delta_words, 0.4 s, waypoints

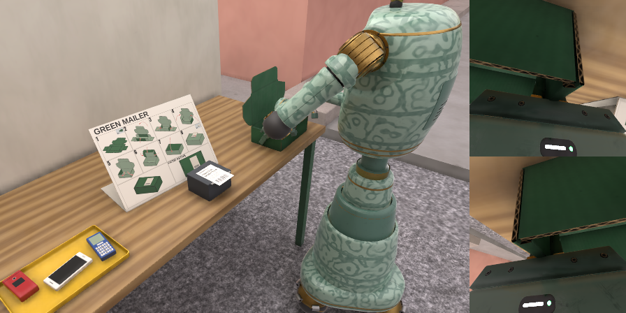R 253 740 1512, -39 87 30, -60 1 -80, 9. L 111 740 1325, -39 87 31, -60 1 -80, 10. Base. Camera 764, -1 53 85, 100 2 0

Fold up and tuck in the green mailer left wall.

R left 1 tipaway 1 tipleft 1 open 27 L left 3 down 1 near 2 cw 1 tipleft 1 open 27 B500500500
